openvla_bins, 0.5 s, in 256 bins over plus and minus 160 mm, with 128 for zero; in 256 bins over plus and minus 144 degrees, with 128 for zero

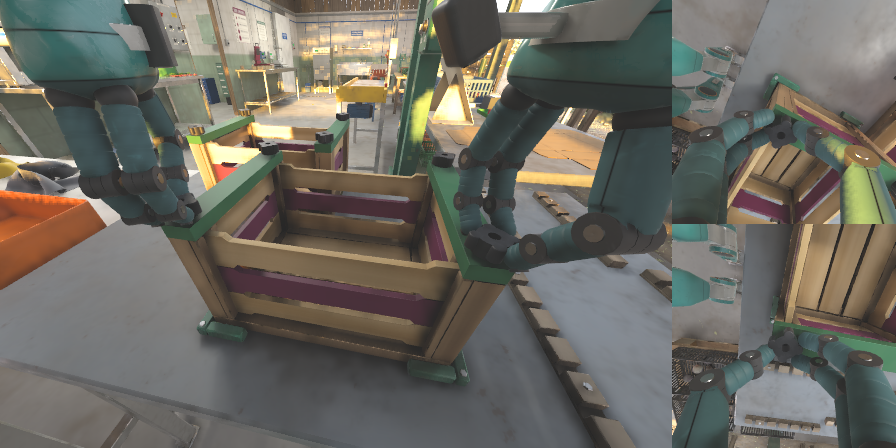R 125 9 165, -1 81 59, -6 -59 81, 19, tips 0 -18 145, 12 22 147, -12 14 146. L -153 -23 209, 0 80 60, -27 -58 77, 19, tips 0 17 144, 12 -17 145, -12 -20 146. Base. Head 10 36. Camera 296, 0 -81 -59

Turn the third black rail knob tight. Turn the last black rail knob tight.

124 130 124 128 166 156 37 128 127 129 128 128 128 128 129 128 130 125 132 128 167 157 2 128 131 130 128 127 129 128 127 129 128 128 128 128 128
